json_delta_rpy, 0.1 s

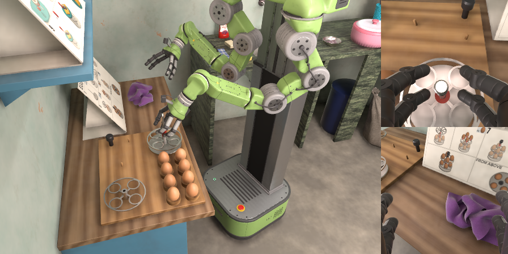R 359 -347 162, 81 21 -55, 25 -97 0, 126, tips 18 -74 147, 18 74 147, -18 74 147, -18 -74 147. L 532 -9 103, 61 -20 -77, -31 -95 0, 37, tips 18 26 146, 18 -26 147, -18 -27 147, -18 26 147. Base. Camera 930 852 884, -41 -65 -63, -84 54 -1

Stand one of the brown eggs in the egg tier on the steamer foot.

{"left": {"position": {"x": -0.5, "y": 0.0, "z": 8.3}}}
